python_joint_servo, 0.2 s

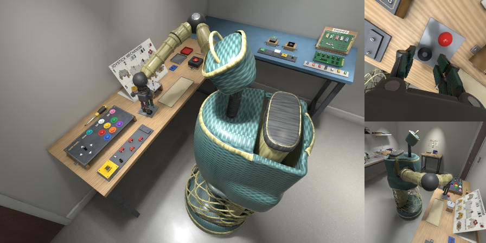R joints 124 45 53 124 105 68 -120, 600 -164 69, -1 1 -100, 15 -99 -1, 54. Torso joints 521. Base. Camera 28 513 980, 27 -55 -79, -93 -37 -5
arm.servo_j([2.164, 0.791, 0.933, 2.163, 1.829, 1.194, -2.103])
arm.gripper.move(0.054)
torso.move(0.521)
base.move(0.000, 0.000, 0.000)

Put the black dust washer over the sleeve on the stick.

arm.servo_j([2.140, 0.786, 0.916, 2.167, 1.796, 1.169, -2.090])
